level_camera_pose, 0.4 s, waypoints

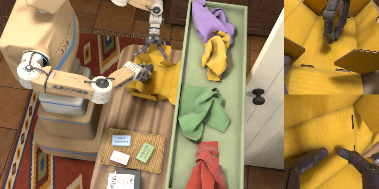R 58 1623 1011, 29 83 47, 44 -55 71, 16, tips 0 -14 144, 0 18 146. L 71 1610 1082, -8 47 -88, -100 0 9, 126, tips 0 98 129, 0 -79 144. Base. Camera 1646, 1 88 48, 100 -1 0
R514906503529583547544445571016t500500500i500500500 L518902520492547412400500509126t500500500i500500500 B500500500

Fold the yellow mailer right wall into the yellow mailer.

R514908502529584546544446571044t500472506 L517902521492547412400500509126t500481514i500512505
